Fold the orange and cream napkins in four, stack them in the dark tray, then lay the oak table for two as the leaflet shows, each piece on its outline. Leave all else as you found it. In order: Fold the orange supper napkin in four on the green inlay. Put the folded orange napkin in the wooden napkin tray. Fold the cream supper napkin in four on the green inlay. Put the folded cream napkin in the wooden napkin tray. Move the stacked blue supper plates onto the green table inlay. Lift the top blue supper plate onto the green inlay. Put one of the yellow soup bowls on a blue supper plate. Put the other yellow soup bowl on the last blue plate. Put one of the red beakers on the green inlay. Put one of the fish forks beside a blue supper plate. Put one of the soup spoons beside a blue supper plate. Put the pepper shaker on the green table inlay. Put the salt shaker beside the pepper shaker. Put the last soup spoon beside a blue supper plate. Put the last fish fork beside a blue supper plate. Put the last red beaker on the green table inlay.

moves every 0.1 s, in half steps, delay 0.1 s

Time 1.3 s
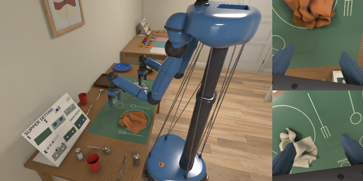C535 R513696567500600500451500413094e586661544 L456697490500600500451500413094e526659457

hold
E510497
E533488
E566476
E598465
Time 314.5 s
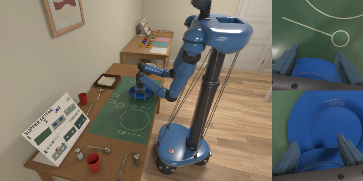C535 R511727603501599512600500491077e589684587 L505728540499599488400500510076e566685496

R492500463 L492496492
R492500463 L492496492
R492498463 L493496491
R489498461 L493496490
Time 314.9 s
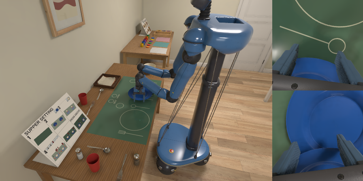C535 R510727598502599512600500491077e587684586 L504728535499599488400500510076e566685494

R489498461 L493496490
R492498463 L493496491
R492498463 L493496491
R492498463 L492496492
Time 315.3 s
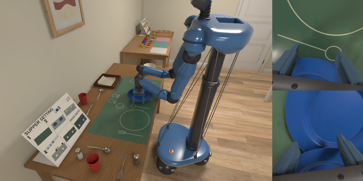C535 R508728592502599512600500491077e586684585 L502728529499599488400500510076e567685492

R491498461 L493496490
R491498461 L493496490
R491498461 L493498490
R491498461 L493498491
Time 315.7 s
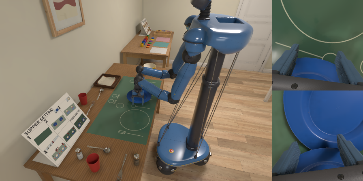C535 R507728588502599512600500491077e585683584 L501728525499599488400500510076e568686490

R492498463 L493496491
R492498463 L493496491
R492498463 L493496491
R491498461 L493496490
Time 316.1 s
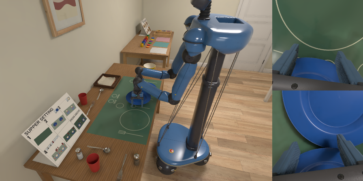C535 R505728582502599512600500491077e583683582 L499729519499599488400500510076e569686489

R493498460 L495498489
R493498460 L495498489
R492498463 L495498491
R494498473
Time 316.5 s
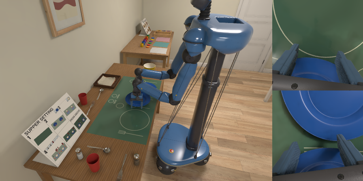C535 R504729577502599512600499491077e581682581 L498729514499599488401500510076e569686487

L499496511
hold
hold
R497496474 L499496502
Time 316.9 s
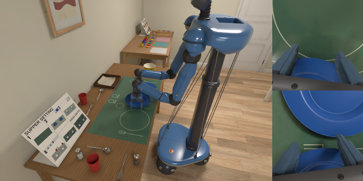C535 R504729575502599512600499491077e581682580 L497729512499599488400500510076e570686487

R494498464 L496498493
R493498460 L495498489
R493498460 L495498489
R493498460 L495498489
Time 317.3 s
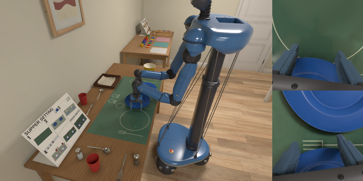C535 R503729571502599512600499491077e580681579 L497730508499599488401500510076e570686486

R494498462 L497498490
R494498462 L497498490
R493498460 L497498488
R495496460 L497498488
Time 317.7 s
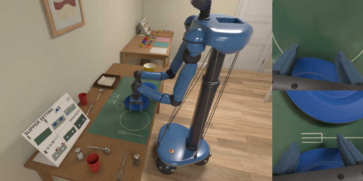C535 R502730566502599512600499491077e578681577 L496730503499599488401500510076e571687485

R495496460 L497498488
R495498460 L497498488
R493498460 L497500488
R494498462 L497500490
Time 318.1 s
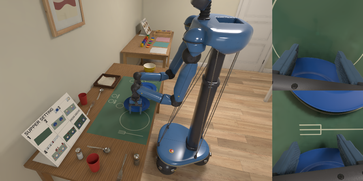C535 R501730561502599512600499491077e577680575 L495730498499599488401500510076e572687484

R495498460 L497500488
R495496460 L497498488
R493496460 L497498488
R493496460 L497498488
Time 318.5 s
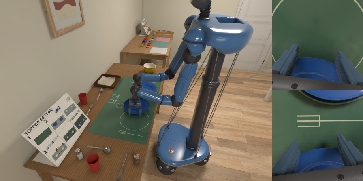C535 R500731555502599512600499490077e575679573 L494731492499599488401500510076e572687483

R495496460 L499500488
R495498462 L499500490
R494498462 L497500490
R493496460 L497500488
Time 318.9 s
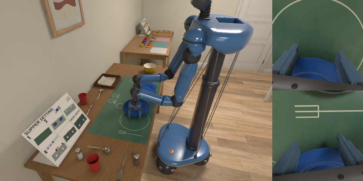C535 R500732550502599512600499491077e574678571 L493732487499599488401500510076e572687483

R495496460 L497498488
R495496460 L497498488
R495496460 L497500488
R493496460 L497500488
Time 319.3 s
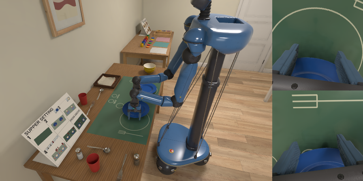C535 R499732545502599512600499491077e572676568 L493732482499599488401500510076e572687482

R495496460 L499500488
R495496460 L499498488
R495496460 L499498488
R493496460 L497500488
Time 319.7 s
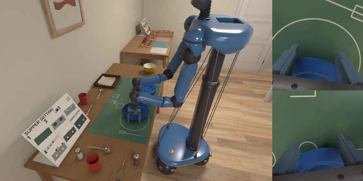C535 R498733539502599512600499491077e570675566 L492733476499599488401500510076e572687481

R495496460 L497500488
R495496460 L499500488
R495496460 L499500488
R495494460 L499500488
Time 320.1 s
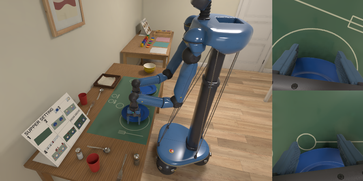C535 R498733535502599512600499490077e568673563 L491733472499599488401500510076e571687481

R495496460 L499500488
R495496460 L499500488
R497496459 L501500487
R497496461 L501500487
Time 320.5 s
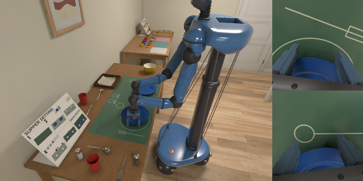C535 R497734529502599512600499490077e566671560 L491733466498599488401500510076e570687480

R496494464 L499500490
R495494468 L499500496
R497494474 L501500502
hold
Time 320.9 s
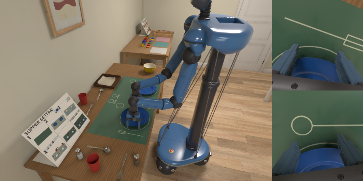C535 R497734524502599512600499491077e564669557 L490734461498599488401500510076e570686479

hold
L501498512
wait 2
R497496482 L501502510
R497500480 L500506508
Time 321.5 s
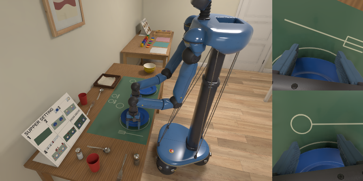C535 R497734524502599512600499490077e564669557 L490734461498599488401500510076e570686479

R495502481 L500508508
R495502481 L500506508
R497502482 L501506510
R498500484 L501506512
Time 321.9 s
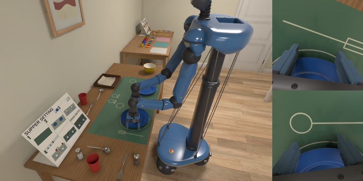C535 R496736523502599512600499491077e564668556 L490736460499599488401500510076e569686479

R498498484 L501504512
R498502484 L501504512
L501504512
hold
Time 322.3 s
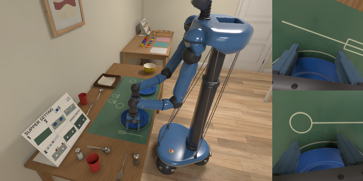C535 R496737523501599512600500491077e563668556 L490736460498599488401499510076e570686479

hold
hold
R500502492 L500502506
R499502498 L500502500
R500500500 L499500498
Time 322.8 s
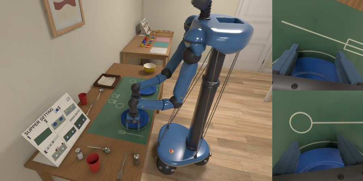C535 R496737523501599511600500491077e564668556 L490737460498599489401499510076e570686479

R501498504 L498498494
R502496506 L500494492
R502492506 L500492494
R500488506 L501488496
